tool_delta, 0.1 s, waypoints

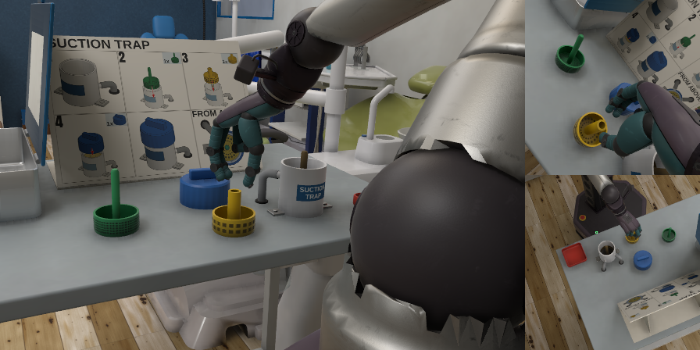R -29 224 736, 0 100 0, -78 0 63, 33, tips 15 23 124, 23 70 125, 6 71 125, -10 42 63, -22 40 56. Camera 312, 1 29 96, 100 -5 0

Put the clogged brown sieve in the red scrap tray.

R498500468500500500499t500500499i500500500m500501500r500500500l500500501
